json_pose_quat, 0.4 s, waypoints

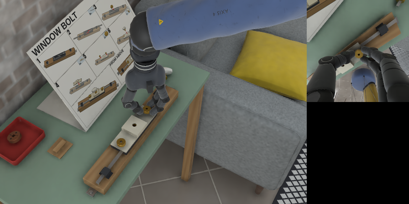R 629 -787 68, 0 1 -100, -88 -47 -1, 14, tips 0 -19 176, 15 18 177, -15 18 178. Base. Camera 466 -67 992, 12 -62 -77, -98 -19 0
{"arm": {"position": [0.629, -0.787, 0.068], "rotation": [0.003, -0.859, 0.512, 0.000], "gripper": 0.014, "thumb": [0.000, -0.019, 0.176], "index": [0.015, 0.018, 0.177], "middle": [-0.015, 0.018, 0.178]}, "base": [0.000, 0.000, 0.000]}

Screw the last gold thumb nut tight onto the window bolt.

{"arm": {"position": [0.628, -0.789, 0.069], "rotation": [0.001, -0.558, 0.830, 0.001], "gripper": 0.000, "thumb": [0.000, -0.010, 0.173], "index": [0.015, 0.012, 0.175], "middle": [-0.015, 0.010, 0.175]}}
